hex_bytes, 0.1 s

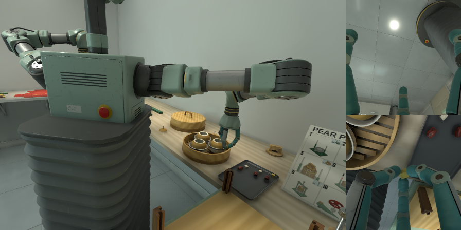R 268 356 698, 0 100 -1, 40 -1 -91, 13, tips 0 -14 147, 13 7 147, -12 7 147. L -496 140 991, 0 100 0, 99 0 -14, 142, tips 0 82 147, 71 -41 147, -71 -41 147. Base. Camera 490, 2 30 95, 100 -5 0

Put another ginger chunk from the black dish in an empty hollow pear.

7A06EE7F48227F5842FFF800800800800800800800800800800800800800800800000800800800800800800800800800800800800
